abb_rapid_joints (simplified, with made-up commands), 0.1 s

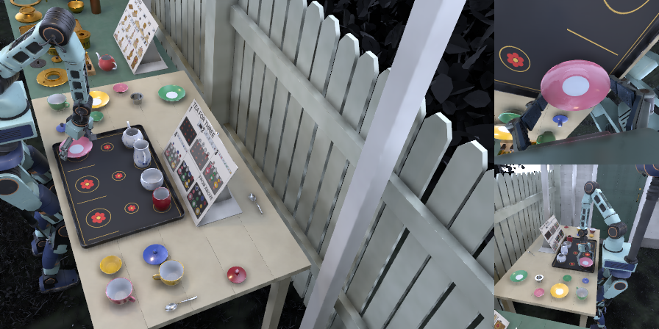R joints 39 44 14 142 -6 13 -150, 226 -46 42, -20 26 -95, -78 -63 -1, 130. Torso joints 401. Base. Camera 126 -1606 1443, 36 61 -70, 90 -44 9
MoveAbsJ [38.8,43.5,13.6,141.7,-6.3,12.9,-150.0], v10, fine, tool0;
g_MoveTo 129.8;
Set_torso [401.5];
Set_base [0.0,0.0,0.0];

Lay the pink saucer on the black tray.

MoveAbsJ [38.1,44.7,13.1,140.9,-6.4,12.9,-149.6], v50, fine, tool0;
g_MoveTo 120.3;
Set_base [0.0,-0.1,0.0];
